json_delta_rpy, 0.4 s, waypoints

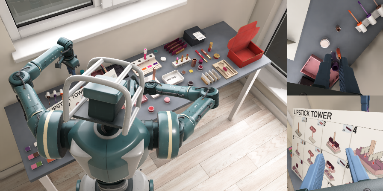R 428 23 228, 5 96 -27, 100 -5 1, 38. L 573 266 220, 0 1 -100, 63 78 1, 15. Base. Camera -455 -97 1366, 60 -3 -80, -1 -100 2

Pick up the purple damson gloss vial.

{"right": {"position": {"x": 41.9, "y": 57.3, "z": 79.7}, "rotation": {"roll": 1.3, "pitch": -0.9, "yaw": 4.4}}, "left": {"position": {"x": -18.3, "y": -18.1, "z": 47.6}, "rotation": {"roll": -1.8, "pitch": 3.6, "yaw": 32.3}, "grip": 0.00}, "base": {"forward": 0.0, "left": -0.1, "turn_left": 0.0}}
